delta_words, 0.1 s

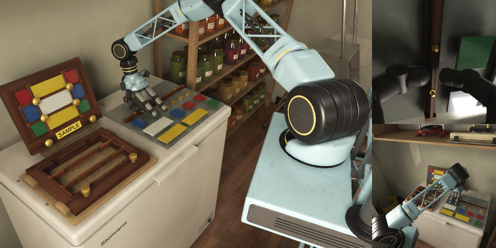R -171 774 1162, 19 97 -15, 77 -24 -59, 11, tips 0 -18 158, 30 125 157, 0 16 160, -30 125 157. Base. Camera 1649, 2 58 81, 100 -4 0

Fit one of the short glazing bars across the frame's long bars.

R up 1 tipaway 0 close 3t500502500i500499500m500498500r500500500
